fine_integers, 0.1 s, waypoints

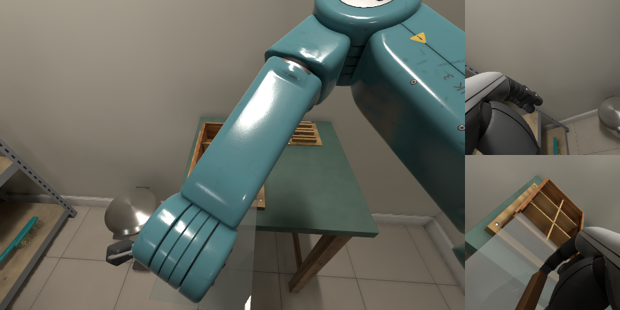R 377 -56 101, -1 -1 -100, 88 -48 0, 36, tips 15 11 124, 15 80 125, 7 45 63. L 438 360 472, 0 0 -100, -100 0 0, 96, tips 15 12 123, 21 -106 124, 4 -106 125. Base. Head -20 46. Camera 197 -28 482, 66 -24 -71, -35 -94 0
37747,-5567,10117,26968,16050,-131,3619,1475,1124,12420,1516,8025,12532,662,4462,6273,43798,36045,47157,22190,-22208,-2,9600,1514,1196,12310,2121,-10565,12424,412,-10619,12530,0,0,0,-3553,7967

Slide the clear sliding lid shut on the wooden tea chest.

37964,-5636,9592,26968,16055,-132,2101,1567,3215,12125,1702,5970,12221,664,4470,6272,43745,35992,47238,22207,-22220,17,9600,1514,1196,12310,2121,-10565,12424,412,-10619,12530,-10,-47,-4,-3406,7930
